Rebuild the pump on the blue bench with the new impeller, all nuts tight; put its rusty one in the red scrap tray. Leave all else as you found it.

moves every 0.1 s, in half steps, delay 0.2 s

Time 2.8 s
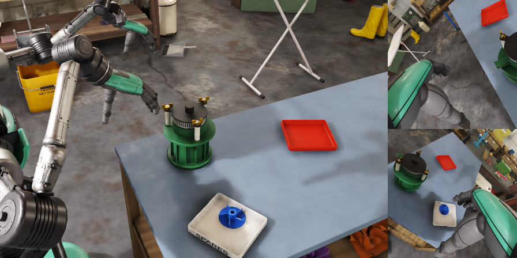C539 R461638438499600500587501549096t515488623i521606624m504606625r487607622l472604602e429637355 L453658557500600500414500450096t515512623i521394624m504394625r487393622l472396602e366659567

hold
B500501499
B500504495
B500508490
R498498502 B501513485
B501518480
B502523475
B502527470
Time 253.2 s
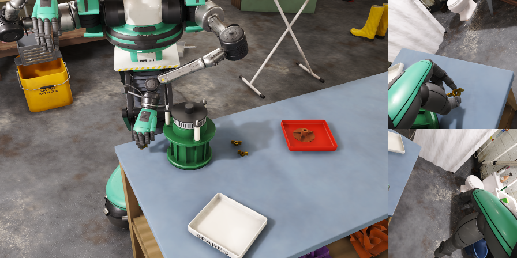C539 R391638537500600500513500401096t515488623i521606624m504606625r487607622l472604602e330647587 L455727520500600500519501598005t514469624i516441626m507456568r490459560l479460555e537653570

L520392502500470500500e508450505
L522394502502472500500e508452507
L528394502502472500500t502493499e507450509
L536398503500472500500
L550406502500472498500
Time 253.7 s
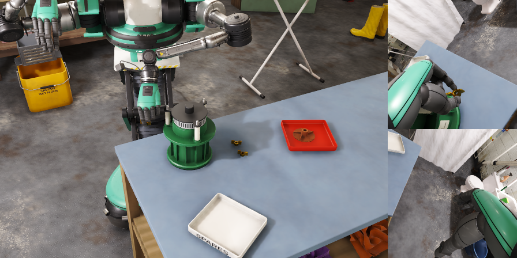C539 R391638537500600500513500401096t515488623i521606624m504606625r487607622l472604602e330646587 L460701520499600500495500600005t514469624i516441626m507456566r490458559l478460554e540640572

L562414503500472498500
L568434503502474500500
L566456503500478500500e534480529
L548486502500484500500
L528506502500490498500
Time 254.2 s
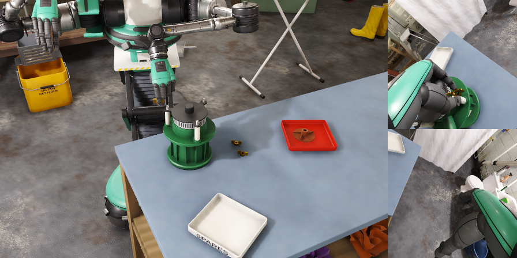C539 R391638537500600500513500401096t515488623i521606624m504606625r487607622l472604602e330647587 L475682521499600499473500596005t515469625i516441626m507456566r490458559l478459554e548633578

L512512501502494498500
hold
hold
L500500500
hold
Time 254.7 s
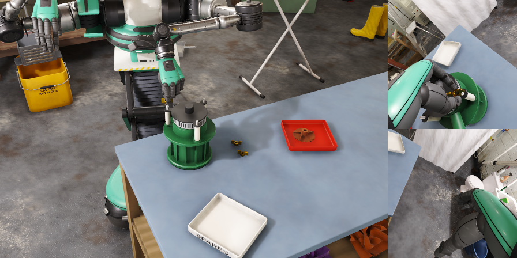C539 R391638537500600500513500401096t515488623i521606624m504606625r487607622l472604602e330647587 L479683521500600500468500595005t515469625i516441626m507456566r490458559l478459554e549633579

L500502498498500500500
L500506498494500498500
L500510498494502498500
L500510500
L500510500
L500510500
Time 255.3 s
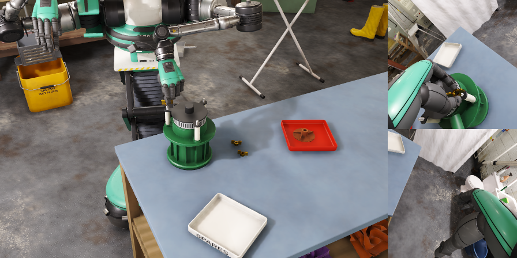C539 R391638537500600500513500401096t515488623i521606624m504606625r487607622l472604602e330647587 L479685521501600497469503595005t515469625i516441626m507456566r490458559l478459554e549634579

L500510500
L500510500
hold
L500504500
hold
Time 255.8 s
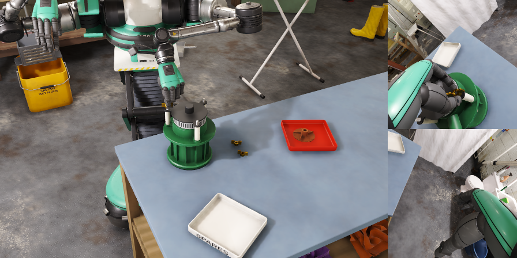C539 R391638537500600500513500401096t515488623i521606624m504606625r487607622l472604602e330647587 L479688520501600497469503595005t515469625i516441626m507456566r490458559l478459554e549635579

hold
hold
hold
L500500502
hold
L500502502
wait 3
Lt501497499i500503499
Lt500501500i500501500
Li500499500
Lt500502500i500499500
Lt500502500i500498500
Lt500503500i500497500
Lt500507500i499491499m500500502r500500502l500500502
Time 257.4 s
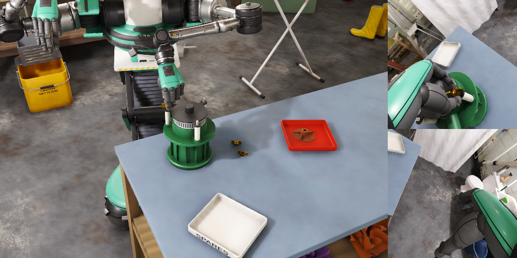C539 R391638537500600500513500401096t515488623i521606624m504606625r487607622l472604602e330647587 L479688521501600497469503595008t515470625i516438626m507456566r490458559l478459554e549635579

Lt500512500i499487499m500502504l501502503
Li499488499m500502504
Lt500506500m500501504r500500502l500501504
Li500498500m500499504
Lr500500502l500500502
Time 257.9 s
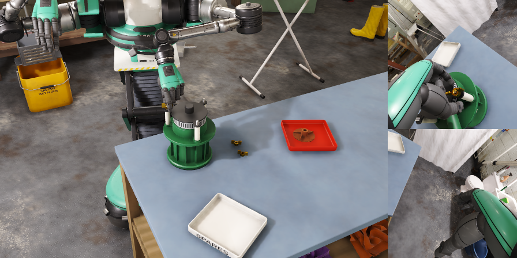C539 R391638537500600500513500401096t515488623i521606624m504606625r487607622l472604602e330647587 L479688521501600497469503595026t515482625i515424625m507458571r490458562l479461557e549635579

L487498507m500499502r500500502
L467496517504500502500
L457496531506500502500r500500502
L465496537r500501501e481490488
L485498541r500501501e496490500
